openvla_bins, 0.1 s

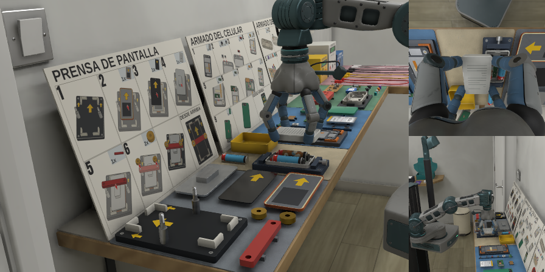R 210 -12 1022, 8 95 30, -95 16 -25, 84, tips 0 -51 157, 52 0 157, 0 52 157, -51 0 157. Camera 379, -8 -95 -30

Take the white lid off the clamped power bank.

134 132 139 128 128 128 110 128 128 128 128 128 128 128 128 128 128 128 128
